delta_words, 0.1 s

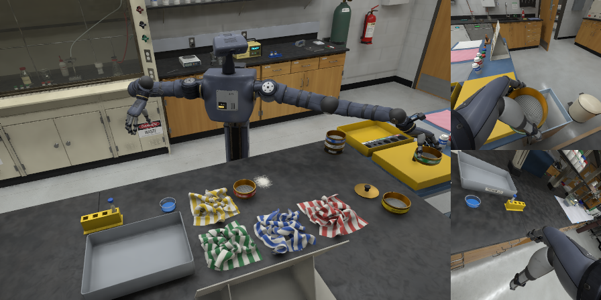R -454 647 1302, 0 100 0, -48 0 -88, 96, tips 15 -12 123, 21 106 124, 4 106 125, -13 107 122, -28 104 102. L 883 748 1109, 19 81 -55, -95 0 -32, 96, tips 14 12 123, 22 -104 125, 4 -103 126, -13 -100 121, -28 -97 106. Base. Camera 899, -3 52 85, 100 5 0

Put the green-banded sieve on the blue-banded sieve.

R away 1 L left 6 up 3 away 6 cw 1 close 11t500461504i497519504m502515501r501508501l500500500 B500500500
